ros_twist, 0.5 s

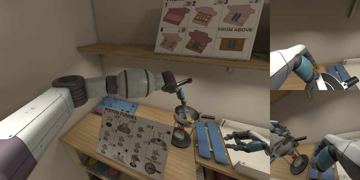R 517 -445 174, 27 71 -65, 93 -36 0, 10, tips 21 37 153, 23 80 154, 8 54 93. L 731 -251 267, -9 -51 -86, -99 14 2, 13, tips 21 -34 153, 23 -82 155, 8 -54 93. Base. Camera 138 10 696, 85 9 -52, 10 -99 0

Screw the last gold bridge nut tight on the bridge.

right_twist: {linear: {x: 0.000, y: 0.000, z: 0.000}, angular: {x: 0.00, y: 0.00, z: 0.00}}
right_gripper: {position: 0.010}
right_thumb: {thumb_x: 0.000, thumb_y: 0.000, thumb_z: 0.000}
right_index: {index_x: 0.000, index_y: 0.000, index_z: 0.000}
right_middle: {middle_x: 0.000, middle_y: 0.000, middle_z: 0.000}
left_twist: {linear: {x: -0.008, y: -0.001, z: 0.000}, angular: {x: 0.02, y: 0.00, z: 1.56}}
left_gripper: {position: 0.013}
left_thumb: {thumb_x: 0.000, thumb_y: 0.000, thumb_z: 0.000}
left_index: {index_x: 0.000, index_y: 0.000, index_z: 0.000}
left_middle: {middle_x: 0.000, middle_y: 0.000, middle_z: 0.000}
cmd_vel: {linear: {x: 0.000, y: 0.000}, angular: {z: 0.000}}
